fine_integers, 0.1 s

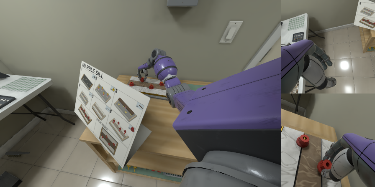R 563 -549 56, 0 0 -100, 100 7 0, 19, tips 14 30 124, 24 64 126, 6 63 125, -10 40 66. L 558 292 435, -37 20 -91, -79 44 42, 30, tips 15 -24 125, 23 -69 125, 6 -69 125, -10 -40 66. Base. Head -49 41. Camera 155 -63 458, 50 -56 -66, -75 -66 0
56282,-54906,5644,-21410,-22986,31,1871,1435,2958,12420,2367,6353,12555,648,6307,12509,-997,4036,6561,55792,29224,43478,14561,-24755,-5455,2976,1519,-2438,12458,2338,-6907,12495,593,-6920,12518,-1012,-4018,6582,0,0,0,-8474,7214

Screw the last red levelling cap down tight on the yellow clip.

56282,-54905,5444,-26105,-17465,29,229,1581,4247,12037,2294,5712,12274,570,5822,12239,-997,4035,6295,55781,29214,43482,14561,-24757,-5454,2969,1545,-2414,12472,2335,-6912,12493,589,-6937,12579,-1011,-4018,6591,4,-3,0,-8448,7205
